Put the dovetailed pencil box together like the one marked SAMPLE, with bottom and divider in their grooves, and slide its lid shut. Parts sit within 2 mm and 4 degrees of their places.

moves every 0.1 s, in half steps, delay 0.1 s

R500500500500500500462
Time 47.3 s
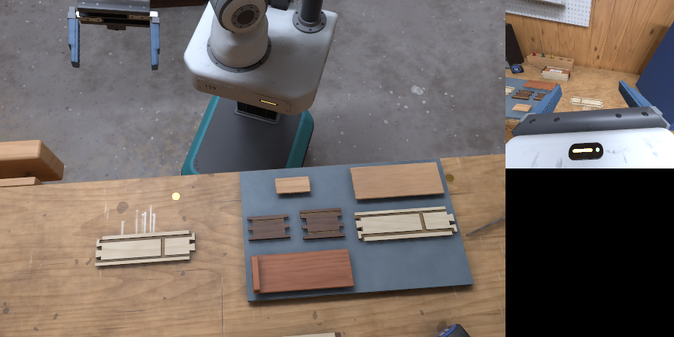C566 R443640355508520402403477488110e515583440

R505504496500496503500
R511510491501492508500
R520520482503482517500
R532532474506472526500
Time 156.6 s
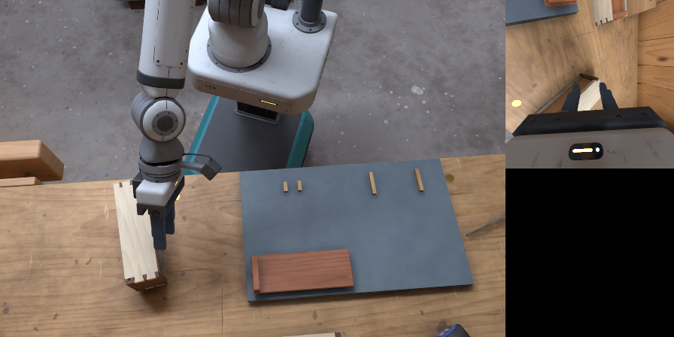C566 R459688296494577436492436423037e482583402

R544516495503452547500
R535510496501462536500
R524506498500474524500
R520506497500482517500
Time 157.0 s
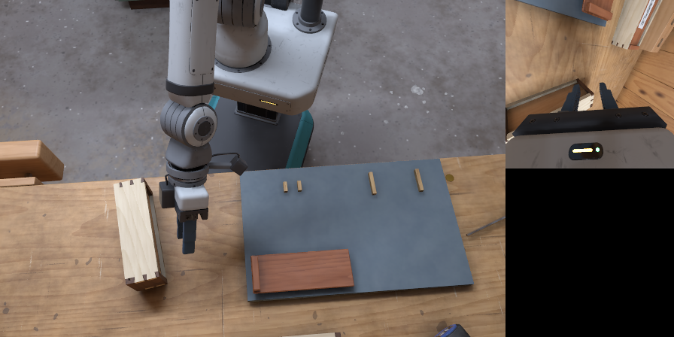C566 R468691295491576435537442427037e484584401

R520506497499482514500
R520504497499482514500
R521506498499478519500
R535512496499464529500
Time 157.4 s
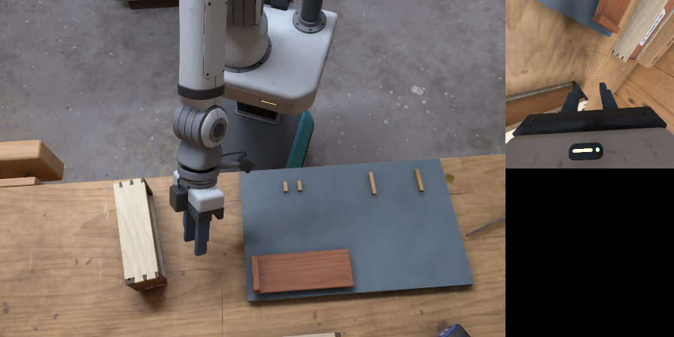C566 R471692294490575434551447432037e486584400

R549518494498452540500
R559520494495446544500
R562520493495446544500
R565520493494444542500
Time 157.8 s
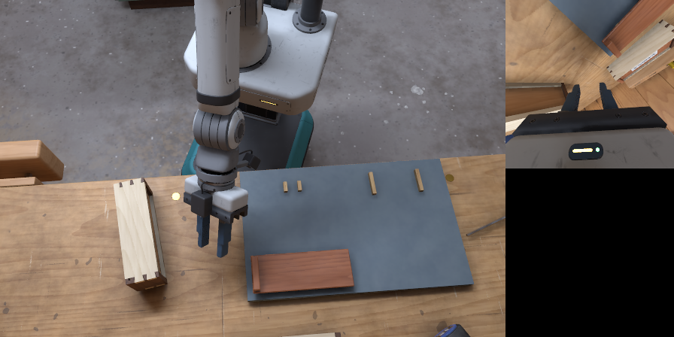C566 R480696293492571430582464455037e488585397

R565520493493446540500
R562516493493450534500
R552512496492458529500
R538510498493470520500
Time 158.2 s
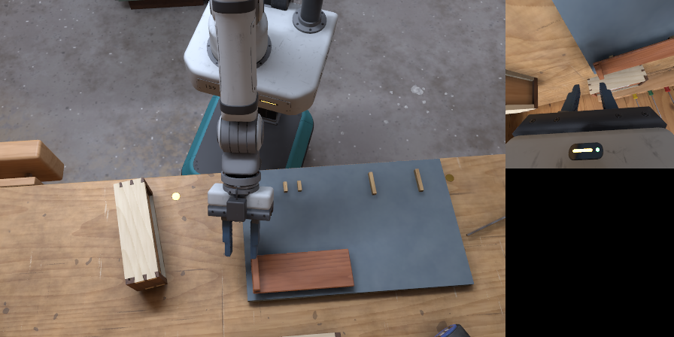C566 R492699292499567426598487486037e491587392

R524504498496482512500
R511500498
hold
hold
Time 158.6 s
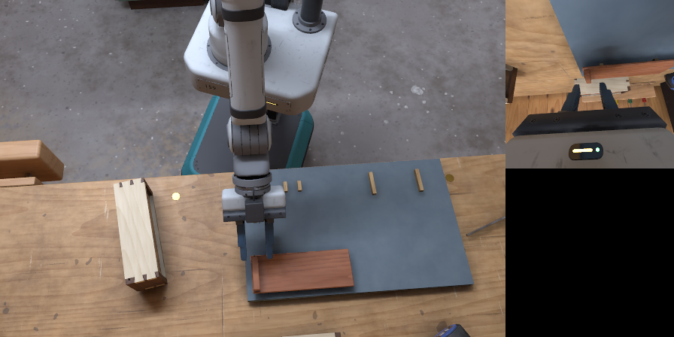C566 R499701291505564424600500506037e492588390

hold
hold
hold
R500500500
R500500500500498500500
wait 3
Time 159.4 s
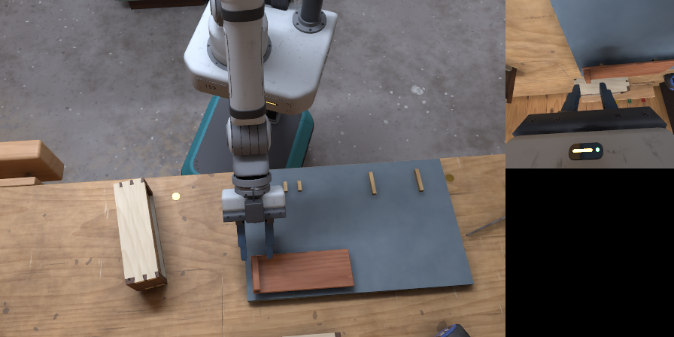C566 R499701291505565424600500507037e492588390

R500506490
R498512479
R497520466
R497522463
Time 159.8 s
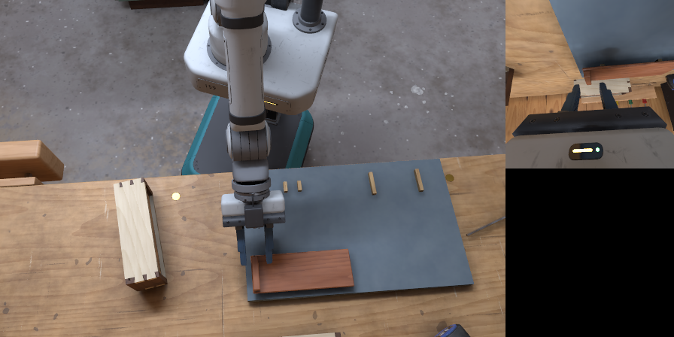C566 R499703288505565424600500507037e492589388

R500520470500498500500
R501514478
R501508486
R500508493
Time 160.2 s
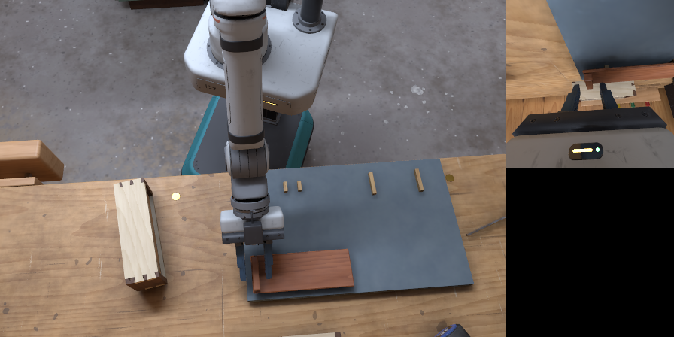C566 R498706282506565424600500507037e492592381

hold
R500500500
hold
R500498500500500500463
hold
